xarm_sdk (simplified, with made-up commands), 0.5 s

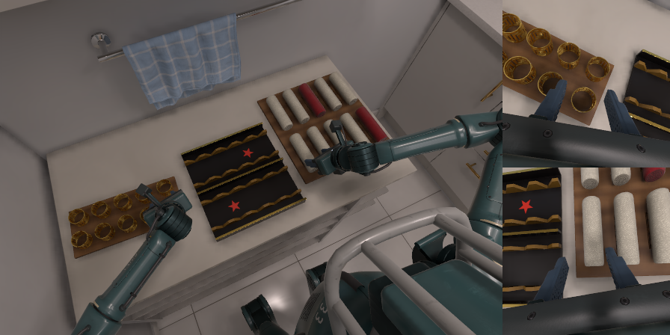R 458 -194 110, 54 7 -84, 13 -99 1, 54. L 532 263 102, 64 11 -76, 17 -99 0, 55. Base. Camera 168 171 893, 40 -20 -90, -44 -90 0
right.set_servo_cartesian([458.2, -194.4, 109.9, 179.6, -32.9, 7.6])
right.set_gripper_position(416)
left.set_servo_cartesian([532.1, 263.4, 102.1, -179.9, -40.3, 9.6])
left.set_gripper_position(423)
base.move(0.0, 0.0, 0.0)

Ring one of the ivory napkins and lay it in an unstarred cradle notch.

right.set_servo_cartesian([461.9, -198.0, 97.3, 180.4, -35.2, -1.0])
left.set_servo_cartesian([532.3, 263.2, 98.3, -180.0, -40.3, 9.6])
base.move(-0.1, 0.2, 0.0)
